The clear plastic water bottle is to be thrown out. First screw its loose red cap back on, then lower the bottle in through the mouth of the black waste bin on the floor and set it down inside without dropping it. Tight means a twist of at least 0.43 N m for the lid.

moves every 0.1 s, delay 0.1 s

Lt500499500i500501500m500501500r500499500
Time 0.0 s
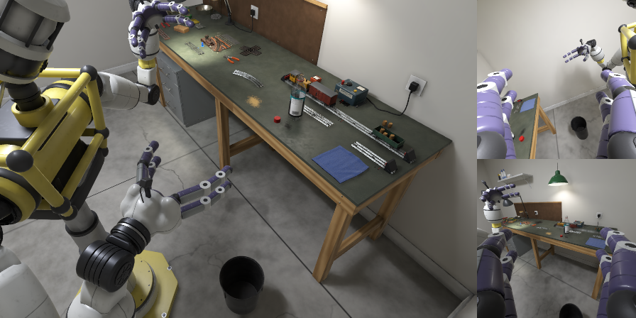C544 R462656404539507592592504460202t529383735i529616735m471616735r471384735e394755286 L422624561547507412417536459202t529617735i529383734m471383734r471617734e367735628

L503502500t500488500i500512500m500512500r500488500
L509505500i500512500m500512500r500488500
L517509501t500489500i500511500m500511500r500489500
L523512501t500494500i500511500m500511500r500489500
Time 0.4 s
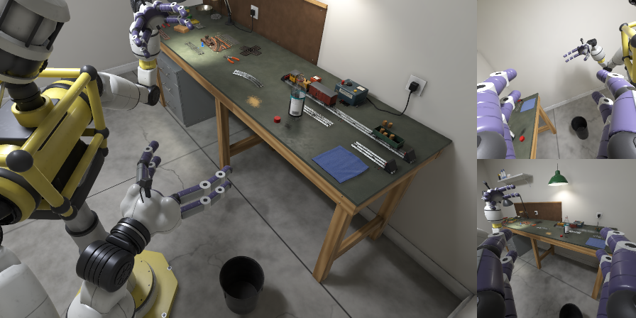C544 R462656404539507592592504460202t529383735i529616735m471616735r471384735e394755286 L425626562547507412417537459184t529605735i529396735m471396735r471604735e367736627

L529516501t500495500i500511500m500511500r500489500
L535519501t500495500i500511500m500511500r500489500e501511491
L540522501t500493500i500511500m500511500r500489500e501511491
L543523502t500492500i500511500m500511500r500489500e502510491
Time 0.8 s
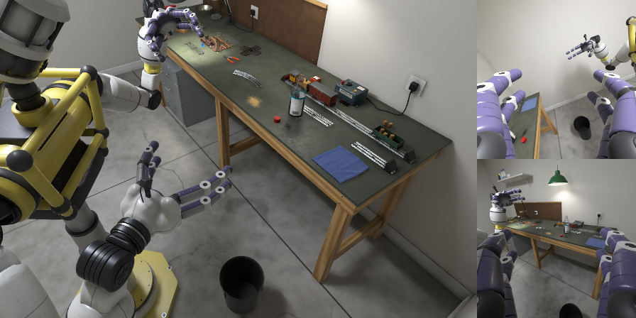C544 R462656404539507592592504460202t529383735i529616735m471616735r471384735e394755286 L440634562545507411416537460163t529597735i529409735m471409735r471591735e369741623

L543524502t500492500i500511500m500511500r500489500
L543523502t500492500i500511500m500511500r500489500
L544523502t500492500i500512500m500512500r500488500
L544523502500497501500t500491500i500512500m500512500r500488500
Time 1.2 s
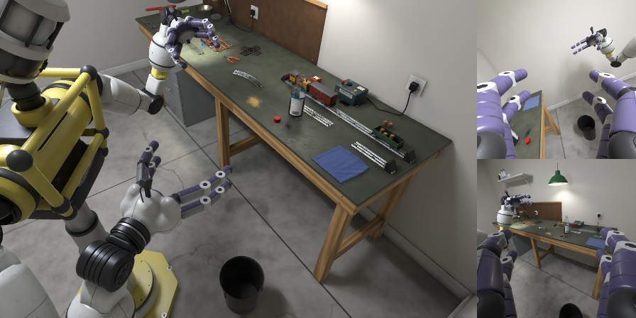C544 R462656404539507592592504460202t529383735i529616735m471616735r471384735e394755286 L458644563545507411416537460139t529587735i529422735m471422735r471578735e372744619

L544523502499497503500t500491500i500512500m500512500r500488500
L543522502497497506500t500490500i500512500m500512500r500488500
L544523503496497509500t500490500i500510500m500510500r500490500
L542522503496496512500t500490500i500505500m500505500r500495500
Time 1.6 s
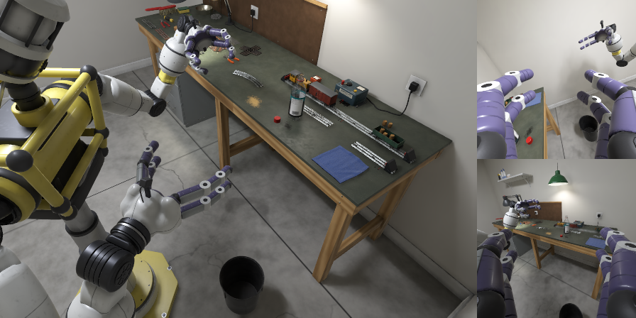C544 R462656404539507592592504460202t529383735i529616735m471616735r471384735e394755286 L477654564545507411413528459113t529575735i529437735m471437735r471563735e376745617

L542519504497494515500t500491500i500503500m500503500r500497500
L541516505499492518500t500489500
L540513507502490520500t500498499i500507499m500507499r500493499
L539511508505487521500t500490498i500519497m500519497r500481497
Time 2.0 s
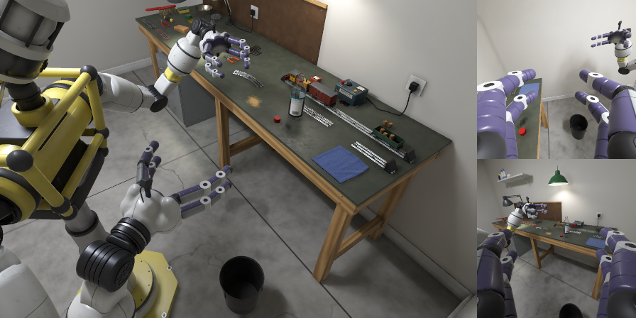C544 R462656404539507592592504460202t529383735i529616735m471616735r471384735e393755286 L495662566548517414412505452098t529563735i529440735m471440735r471560735e378736623

L540507510507485521500t500496500i500505500m500505500r500495500
L540505510508484521500t500497501i500495501m500495501r500505501
L535502510507484518500
L528500509506485514500t500501500
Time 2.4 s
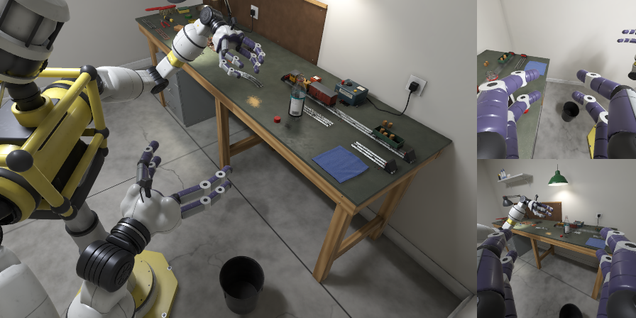C544 R462656404539507592592504460202t529383735i529616735m471616735r471384735e393755286 L512665570553541426424484437092t529560735i529443735m471443735r471557735e382712636

L523499508505487511500i500497500m500497500r500503500e501457517
L522499507504488509500
L524498508504487509500e519477500
L526499507504487510500e534492488
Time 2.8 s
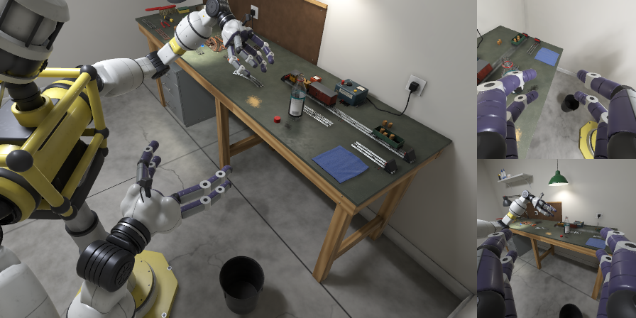C544 R462656405539507592592504460202t529383735i529616735m471616735r471384735e394755286 L522666574556555438439477424095t529560734i529440735m471440735r471560735e387698640

L526499506505487510500e542496481
L529499506505485511500e548496475
L533500506506483512500e553492470
L536502504508481513500e554485468
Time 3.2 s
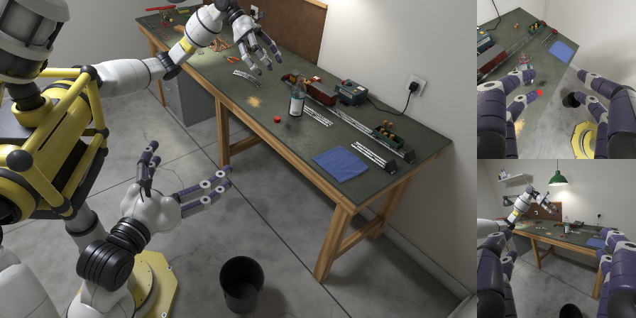C544 R462656405539507592592504460202t529383735i529616735m471616735r471384735e394755286 L535667578556568453460472413095t529560734i529440735m471440735r471560735e407696629

L537504502509478514500e549477470
L536504501509476514500e541469475
L532506499510477511500e529463484
L528508499512478509500e522461488
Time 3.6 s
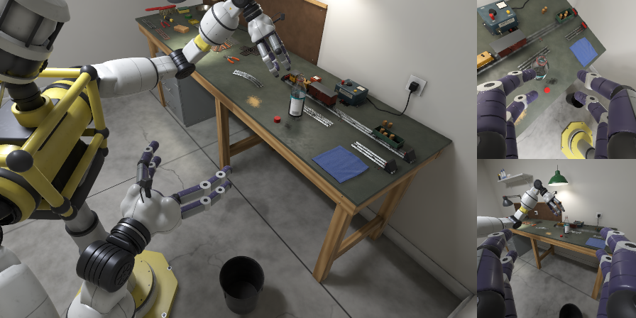C544 R462656404539507592592504460202t529383735i529616735m471616735r471384735e393755286 L550671580550584478495477403095t529560734i529440735m471440735r471560735e426683618

L524509498512481507500e518463489
L519508498511484506500e517469487
L515507499510488504500e516477486
L511504499509492502500e512486488
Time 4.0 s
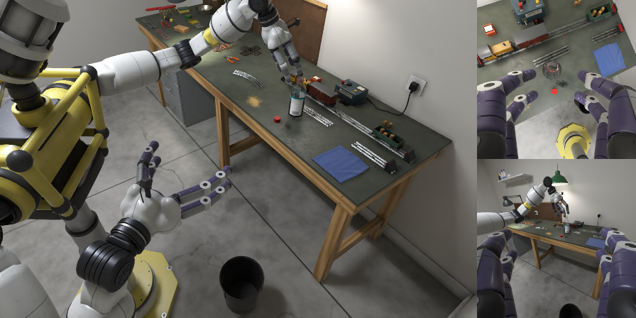C544 R462656404539507592592504460202t529383735i529616735m471616735r471384735e394755286 L558675580542591503519494402095t529560734i529440735m471440735r471560735e434670612

L506502499506496501500e506489494
L503500500503498500500e501493499
L501500501e498498502
hold
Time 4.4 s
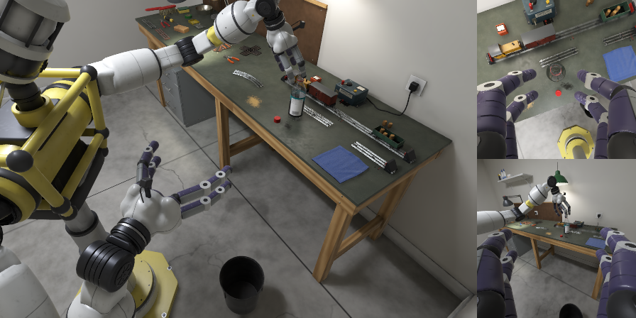C544 R462656404539507592592504460202t529383735i529616735m471616735r471384735e393755286 L560676580540591510524500403095t529560734i529440735m471440735r471560735e436666610

L500500500500500499500
hold
L501501500t500491500i500510500m500510500r500490500
L501503501t500488500i500512500m500512500r500488500
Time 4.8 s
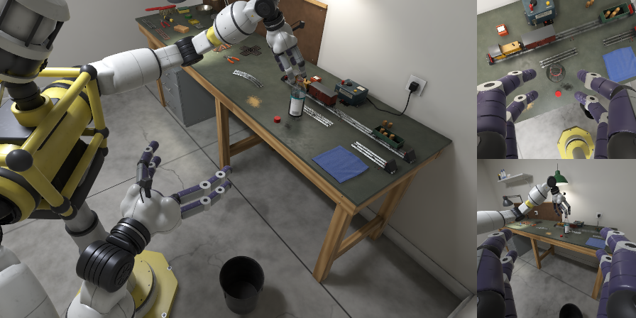C544 R462656404539507592592504460202t529383735i529616735m471616735r471384735e393755286 L560676580541591510524500403092t529559735i529441735m471441735r471559735e436666610

L502506501t500488500i500512500m500512500r500488500
L502509502t500488500i500512500m500512500r500488500
L503511502t500488500i500512500m500512500r500488500
L503511501t500488500i500512500m500512500r500488500
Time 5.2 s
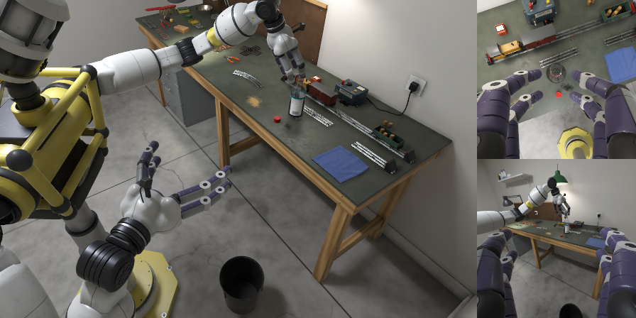C544 R462656404539507592592504460202t529383735i529616735m471616735r471384735e393755286 L561679581541591510524500403059t529542735i529457735m471457735r471543735e436668610

L503510501t500495499i500508498m500508498r500492498
L504509501t500498500i500502500m500502500r500498500
L504509501t500495499i500508498m500508498r500492498
L504510501t500499501i500500501m500500501r500500501
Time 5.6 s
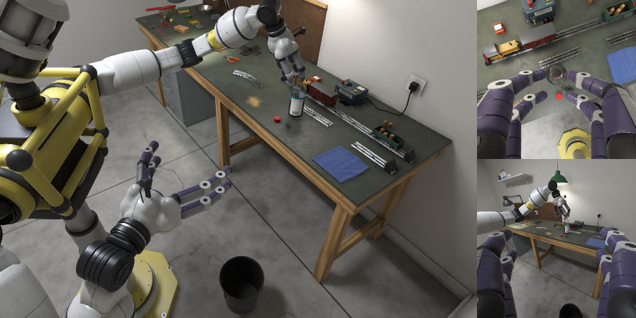C544 R462656404539507592592504460202t529383735i529616735m471616735r471384735e393755286 L562683581541591510524500403045t529535734i529465734m471465734r471535734e435670611

L504509501t500496499i500507499m500507499r500493499
L503506501t500502501i500498501m500498501r500502501
L502504500
L501503500
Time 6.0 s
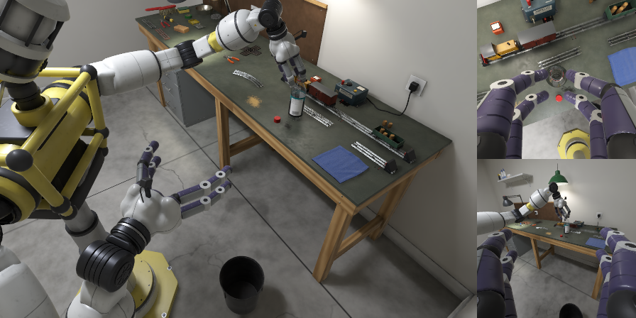C544 R462656404539507592592504460202t529383735i529616735m471616735r471384735e393755286 L564686582541591510524500403042t529534735i529467734m471467734r471533734e435671610

hold
L500501500
hold
Lm500499500
hold
